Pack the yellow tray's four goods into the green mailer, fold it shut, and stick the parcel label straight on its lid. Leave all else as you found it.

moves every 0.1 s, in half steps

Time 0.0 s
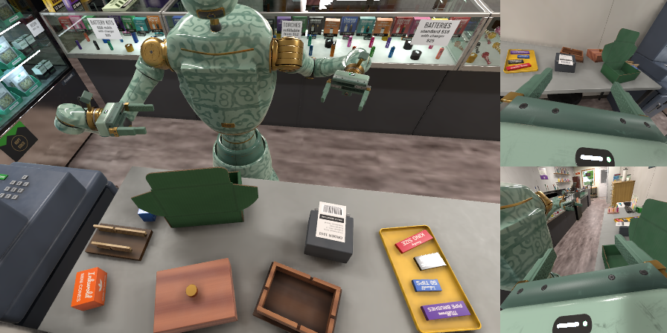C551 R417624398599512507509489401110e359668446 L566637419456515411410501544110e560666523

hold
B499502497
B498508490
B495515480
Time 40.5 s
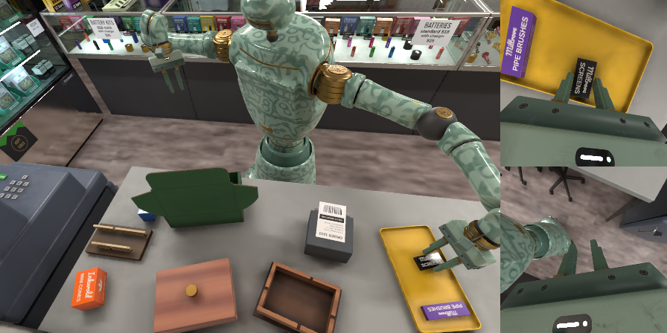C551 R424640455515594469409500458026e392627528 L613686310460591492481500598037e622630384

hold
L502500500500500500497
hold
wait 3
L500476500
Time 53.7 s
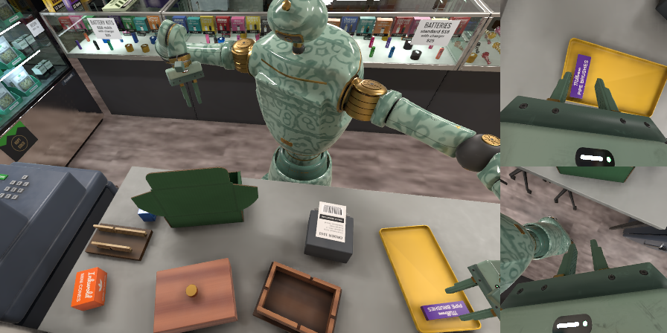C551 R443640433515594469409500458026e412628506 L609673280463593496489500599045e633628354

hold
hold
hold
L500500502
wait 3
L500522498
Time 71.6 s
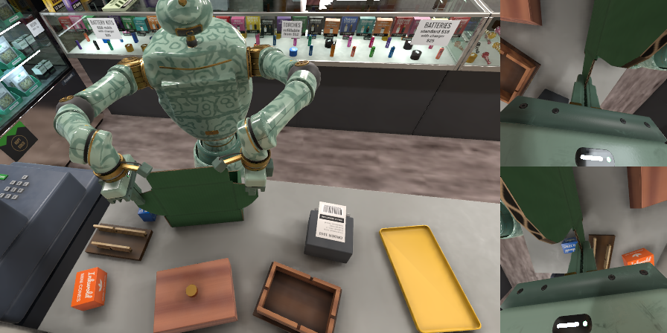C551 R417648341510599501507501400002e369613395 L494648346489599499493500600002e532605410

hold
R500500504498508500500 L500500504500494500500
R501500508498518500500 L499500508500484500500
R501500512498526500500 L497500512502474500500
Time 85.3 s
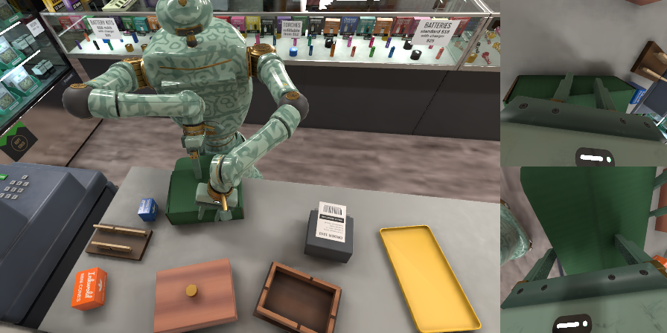C551 R448672384501592461503461408110e378604396 L459676341463592488407463498039e525625404

R499504484
R501500484
R501494488
R501488490502500500500
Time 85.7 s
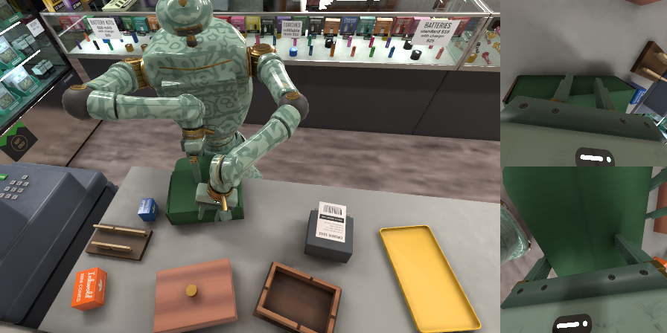C551 R448672381501592461503461408110e378605396 L459676341463592488407463498039e525625404

R501484492
R500484494504500500500
R501482492
R501482492502500500500
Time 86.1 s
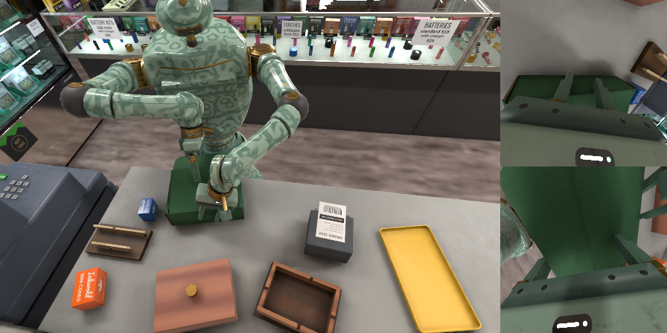C551 R448668380501593464504464407110e377603396 L459676341463592487407463498039e525625404

hold
R500496498
hold
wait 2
R498500506500498500500
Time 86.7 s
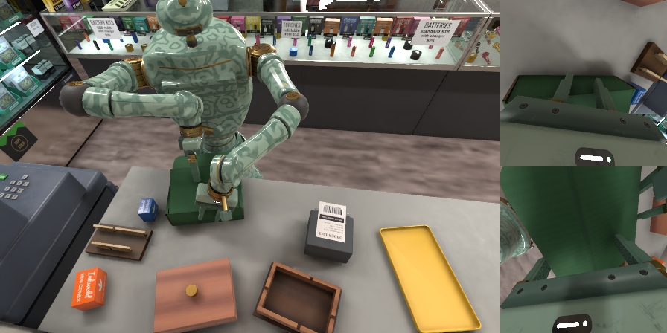C551 R448667379501593465504465407110e377603396 L459676341463592487407463498039e525625404

R497498512500496500500
R497492516504498500500
R499482514508500501500
R499476512510500501500
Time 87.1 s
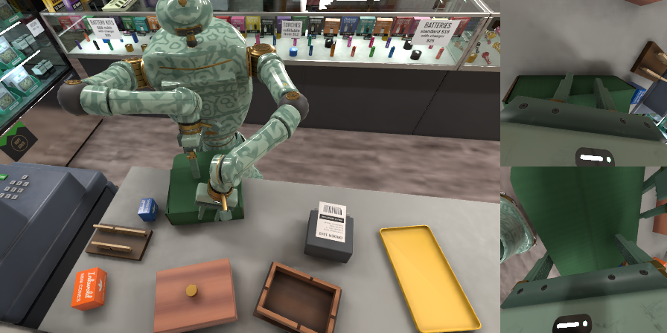C551 R448664382502595468506468405110e376602397 L459676341463592488407463498039e525625404

R499476512510500501500
R499484508508500501500
hold
hold
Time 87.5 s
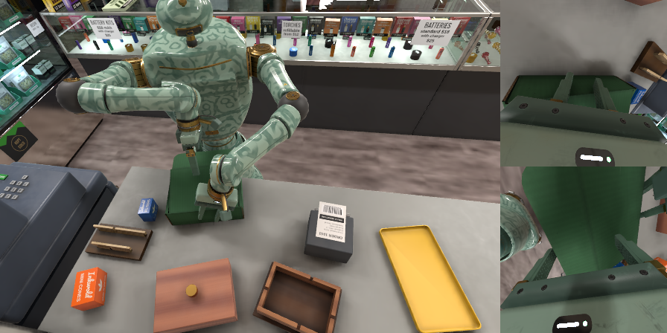C551 R448662383502596473506473404110e375601397 L459676341463592488407463498039e525625404

hold
hold
R500500494504500500500
R501502488506500500500
R501504486506500500500
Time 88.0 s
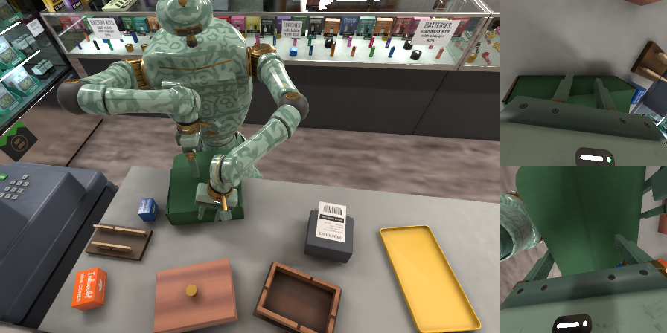C551 R448662381501597476506476403110e376601397 L459676341463592488407463498039e525625404

R501502484504500500500
R500500478498500500500
R500498472490500499497 L500498504502500500500
R502498468486500499500
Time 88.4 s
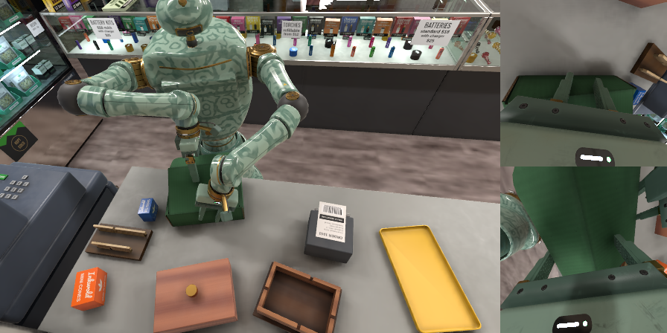C551 R448663377502597474506474404108e376602397 L459676340463592488407463497039e525625403

R502498466486500499492
R502500466486500499500
R502504466486500499488
R502506468484500499500
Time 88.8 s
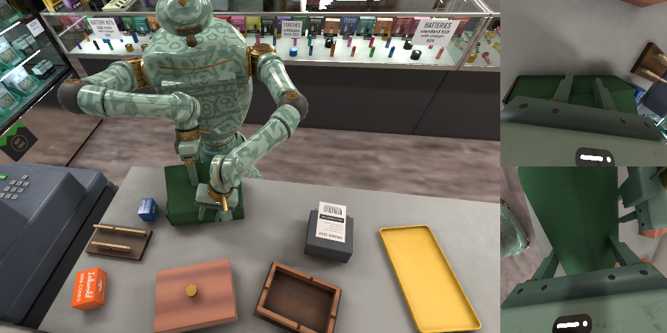C551 R448662370502593464506464407089e376601397 L459676340464592488407463497039e524625403

R502518472484500499490
R502520472480500499490
R502528478484500499490
R501526480488500499494
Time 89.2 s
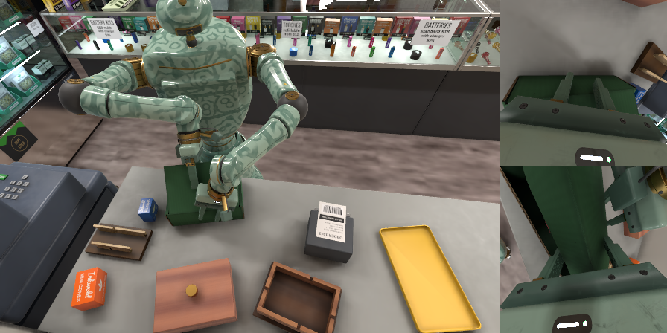C551 R449664365503586448505448415072e377602397 L459676341464592488407463497039e524625403

R501534488498500500500
R502524494514500499500
R500514502532500502500 L498498502
R500516504544500503500 L498490496504502500500
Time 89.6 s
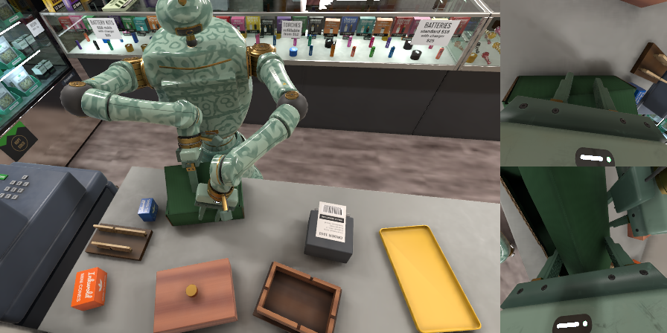C551 R449665364502590456506456411076e377603396 L459676341464592488407463497038e524625403

R499522508548500503510 L503478490506502502500
R499528514552500504500 L527452482506498506500
R499522518552502504508 L554432478507494511500
R498526524554502504500 L575434487505490514500
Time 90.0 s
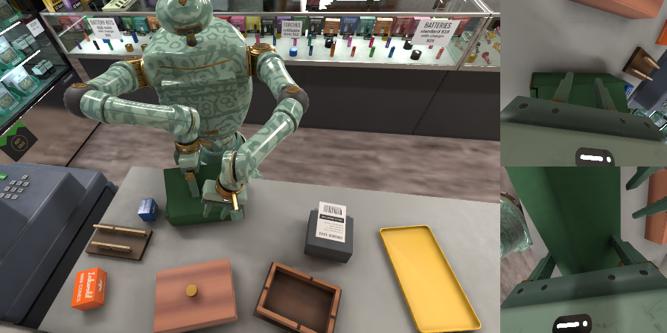C551 R449664365501597478507477403101e379604396 L467664337459591491410458492039e525621404

R498524526552502502508 L584446500503488520500
R498530534550502503500 L593456514502484526500
R498528534544502503500 L595464525502480528500
R498540526548502503500 L596470527502480530500
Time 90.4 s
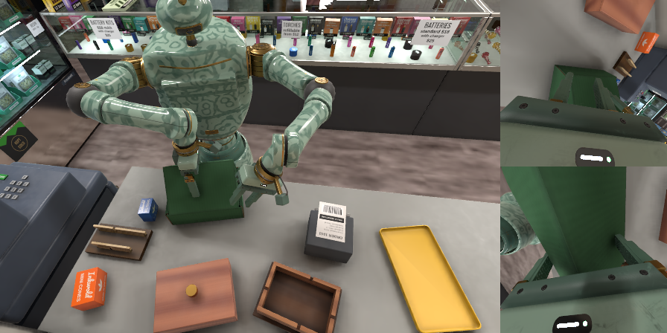C551 R449663367501600492507492401110e381605396 L487655342443581485421441481039e545622413

R499550520554502504500 L597476523502480530500e594520569
R499556520554502504496 L599482519504480530500e581520570
R500504494500500500510 L489508489500502496500e489498489
R500504494500500500500 Le455488459
